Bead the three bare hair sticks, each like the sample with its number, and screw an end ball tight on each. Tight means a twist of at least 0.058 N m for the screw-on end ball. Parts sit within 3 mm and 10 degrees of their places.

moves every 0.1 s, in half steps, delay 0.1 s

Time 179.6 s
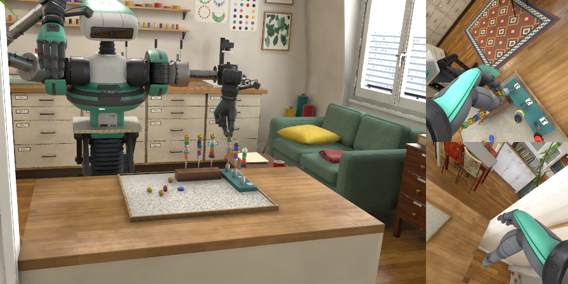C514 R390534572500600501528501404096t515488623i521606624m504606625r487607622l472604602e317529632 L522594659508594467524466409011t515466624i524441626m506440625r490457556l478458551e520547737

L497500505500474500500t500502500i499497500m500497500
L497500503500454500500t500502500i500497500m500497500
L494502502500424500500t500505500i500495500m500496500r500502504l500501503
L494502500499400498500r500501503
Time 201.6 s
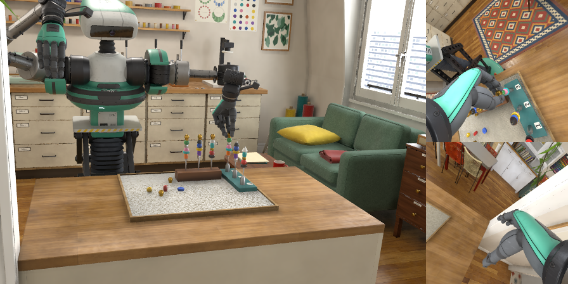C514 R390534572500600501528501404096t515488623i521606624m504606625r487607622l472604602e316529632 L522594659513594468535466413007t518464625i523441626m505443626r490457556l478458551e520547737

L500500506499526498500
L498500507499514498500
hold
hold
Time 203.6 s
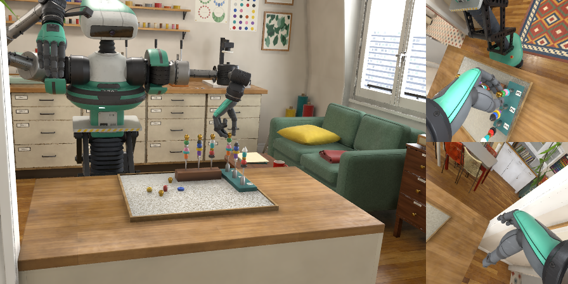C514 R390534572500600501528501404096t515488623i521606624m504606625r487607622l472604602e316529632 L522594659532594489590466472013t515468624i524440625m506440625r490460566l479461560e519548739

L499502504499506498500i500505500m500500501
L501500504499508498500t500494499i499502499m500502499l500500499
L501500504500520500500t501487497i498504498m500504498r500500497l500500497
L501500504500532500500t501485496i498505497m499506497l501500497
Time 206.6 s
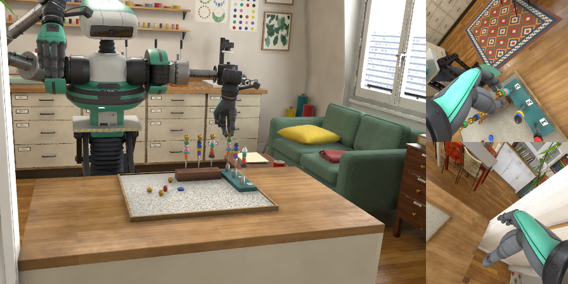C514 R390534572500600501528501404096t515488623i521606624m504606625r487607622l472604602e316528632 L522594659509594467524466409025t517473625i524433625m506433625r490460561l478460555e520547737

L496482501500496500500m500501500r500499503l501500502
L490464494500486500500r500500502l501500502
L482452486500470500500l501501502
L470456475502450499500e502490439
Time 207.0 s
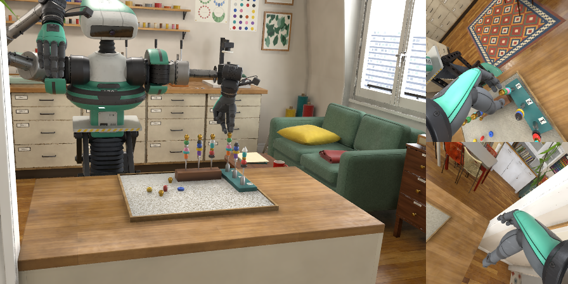C514 R390534572500600501528501404096t515488623i521606624m504606625r487607622l472604602e316528632 L521589659511594468530466411024t516473624i524434625m506434625r490460565l479461559e520547736

L461476465502434501500r500500501e499490430
L457490456502422501500
L454500455501418504500
L455502456501418504500
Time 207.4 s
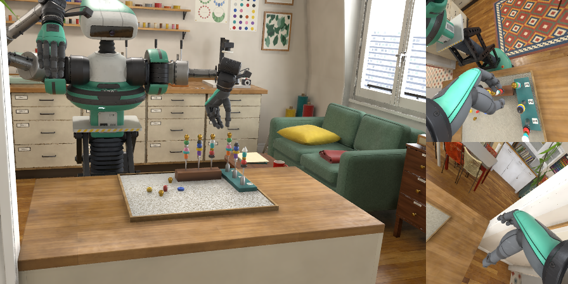C514 R390534572500600501528501404096t515488623i521606624m504606625r487607622l472604602e316529632 L514584651524595478568468434024t515473624i524434625m506434625r490460566l479461559e520545728

L455502456499418504500
L455502456499418504500
L455502456499418504500e494498456
L456502454499418502500e493494460
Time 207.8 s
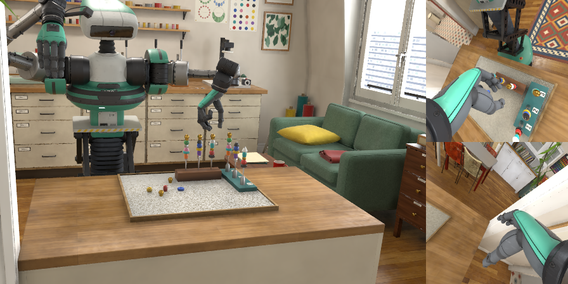C514 R390534572500600501528501404096t515488623i521606624m504606625r487607622l472604602e316529632 L505584642529595494594470481024t515473624i524434625m506434625r490460566l479461559e519546721

L456502454497418503500
L457502456497418503500
L457504458497416503500
L459502455495416504500
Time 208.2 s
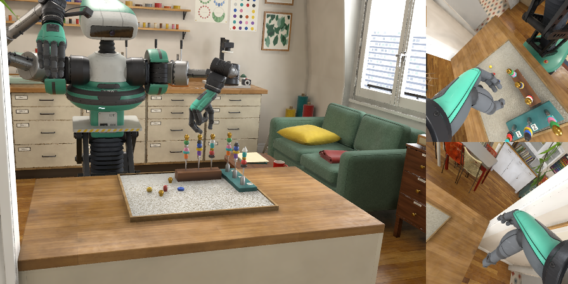C514 R390534572500600501528501404096t515488623i521606624m504606625r487607622l472604602e316529632 L497584633526596510589472535024t515473624i524434625m506434625r490460566l479461559e519545718

L459502455495418504500
L459502457495418504500
L459502457494418502500e491494461
L459500457494418500500e487488454
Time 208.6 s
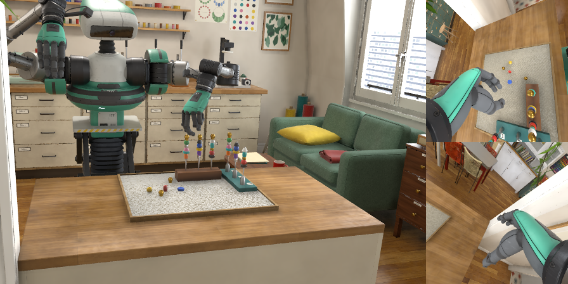C514 R390534572500600501528501404096t515488623i521606624m504606625r487607622l472604602e316529632 L488584624515597520556475579024t515473624i524434625m506434625r490460566l479461559e518545715

L459502457496418499500e486492448
L459508457494418500500e482494443
L460530459496416499500e478500436
L459550457494416500500
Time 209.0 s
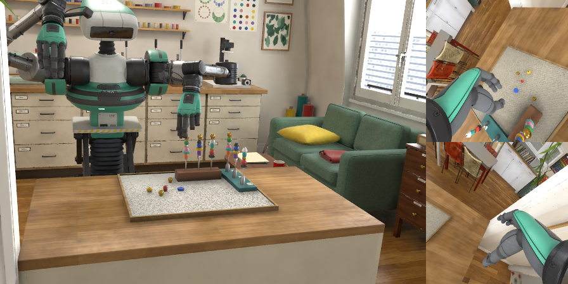C514 R389535572500600501528501404096t515488623i521606624m504606625r487607622l472604602e316529632 L480586615502597522504478597024t515473624i524434625m506434625r490460566l479461559e516543709

L458580460494418500500
L458606462496418499500
L458616462498418499500
L460616461497420497500e434542402
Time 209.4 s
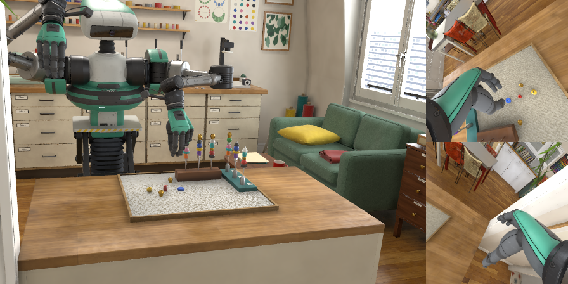C514 R390534572500600501528501404096t515488623i521606624m504606625r487607622l472604602e316529632 L471601606490598517450481584024t515473624i524434625m506434625r490460566l479461559e511545696

L461608465497426497500e427544408
L470586473497440497500e432540425
L479562485498460499500
L490534494498478499500
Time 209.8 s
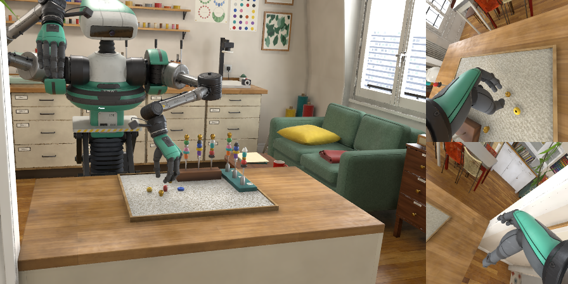C514 R389534572500600501528501404096t515488623i521606624m504606625r487607622l472604602e316529632 L464621598485598510417482553024t515473624i524434625m506434625r490460566l479461559e500553680

L496516501
hold
L499502504
hold
hold
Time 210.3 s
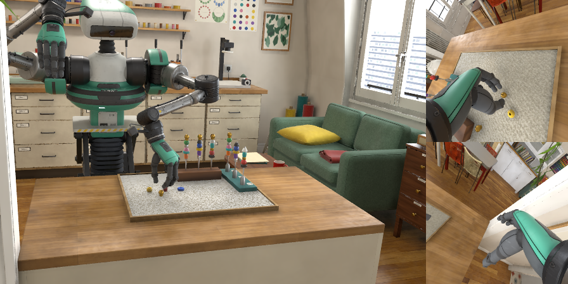C514 R390534572500600501528501404096t515488623i521606624m504606625r487607622l472604602e316529632 L464624597485599508414483548024t515473624i524434625m506434625r490460566l479461559e497555678

hold
L499514504
L499526504
L499536504
L499532504t500498500i500502500m500503500
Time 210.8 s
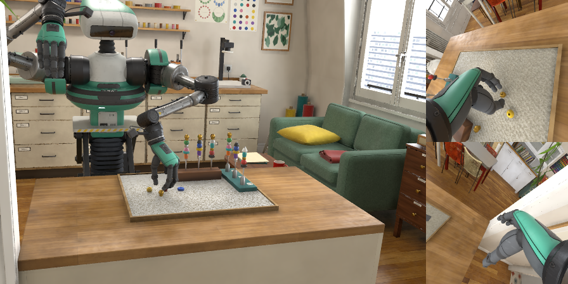C514 R390534572500600501528501404096t515488623i521606624m504606625r487607622l472604602e316529632 L463626597485599508414483548024t515473624i524434625m506434625r490460566l479461559e497556678

L499528504t500496500i500504500m500505500
L499520504i500504500m500505500
Lt499496500i500504500m500505500
Lt499497500i500504500m500505500
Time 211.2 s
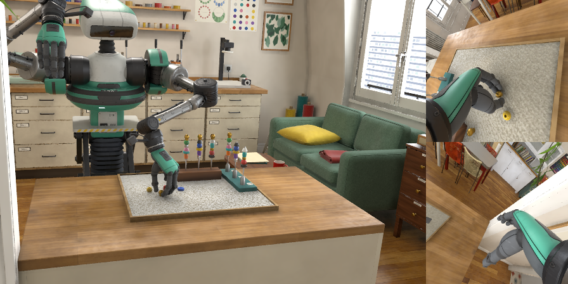C514 R390534572500600501528501404096t515488623i521606624m504606625r487607622l472604602e316529632 L463632597485599508414483548017t516470624i524437625m506438625r490460566l479461559e496559678

Lt500497500i500504500m500505500
Lt500501500i500505500m500500499
L499502502i500505500m500499499
Li500505500
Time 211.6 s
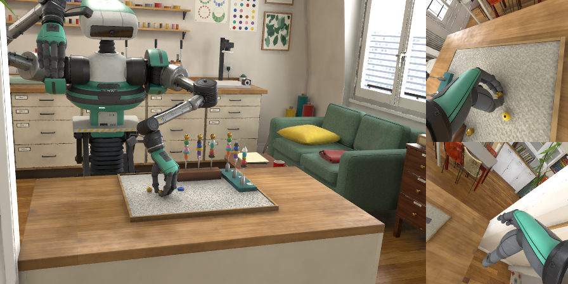C514 R390534572500600501528501404096t515488623i521606624m504606625r487607622l472604602e316529632 L464632597485599508414483548012t515469624i524442625m506441626r490460566l479461559e496559678

Lt500497500i499500500m500502500
L499496504t501491498i499501499m500504499r500500498l500500499
L499488504t501488497i498503498m499506498r500500497l501500497
L503470503i499505498
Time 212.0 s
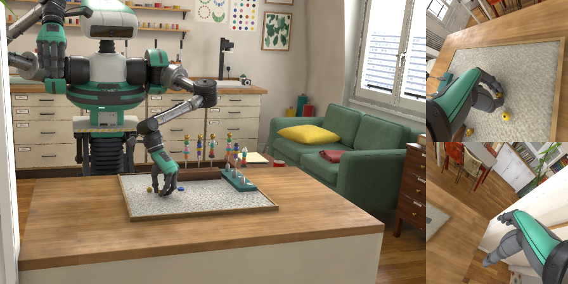C514 R390534572500600501528501404096t515488623i521606624m504606625r487607622l472604602e316529632 L463632597485599508414483548011t515468624i524444625m507441625r490460566l479461559e496559678

L508452506t500493498r500500497
L520430511m500505498r500500497l500500497e509470502
L536416517i499503499e518460512
L556406524t500492498i499503499r500500497
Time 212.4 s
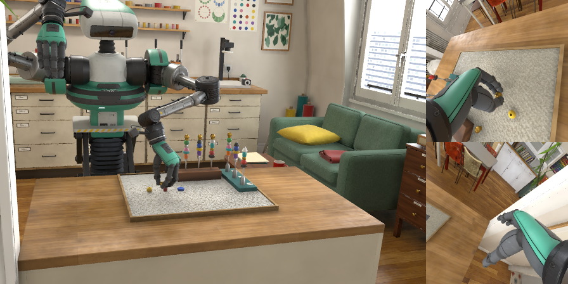C514 R390534572500600501528501404096t515488623i521606624m504606625r487607622l472604602e316529632 L465623598485599508414483548009t515467624i524445625m506441625r490460562l479461556e498555679

L573402530t500491498m500506498r500500497l500499498
L584404535t500490497i499504498
L591408535t500489497m500507497r500499497l500499498
L591422537
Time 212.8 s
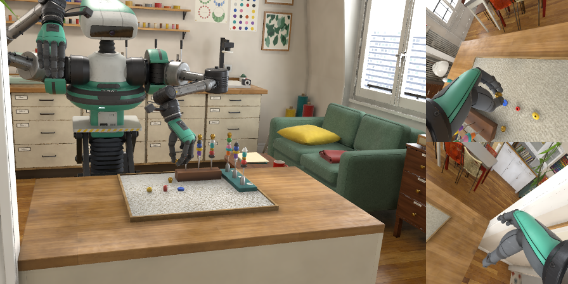C514 R390534572500600501528501404096t515488623i521606624m504606625r487607622l472604602e316529632 L479604603485599508414483548009t515467624i523445625m506441625r490460559l479460553e507547689

L591438537t500492497i500503499m500506497l500499499e521478540
L591460537t500493498i500502500m500505498r499499499l500499499
L591478535
L591492537r499498499
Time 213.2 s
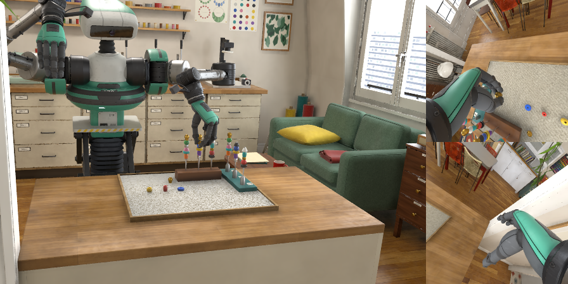C514 R390534572500600501528501404096t515488623i521606624m504606625r487607622l472604602e316529632 L497590610485599508414483548009t515467624i524445625m506441625r490459557l478459552e514542702

L591498537l500499500
L591500537
L589502538
L584500535
